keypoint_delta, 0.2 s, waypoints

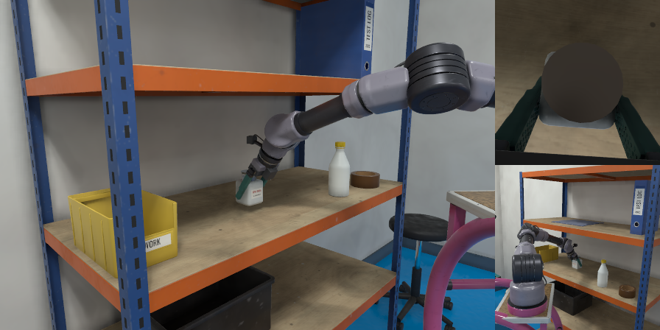R -1 285 1058, -40 81 43, 73 0 68, 66. Camera 339, 0 18 98, 100 1 0

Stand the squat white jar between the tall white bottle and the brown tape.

R504499500504501505495501496
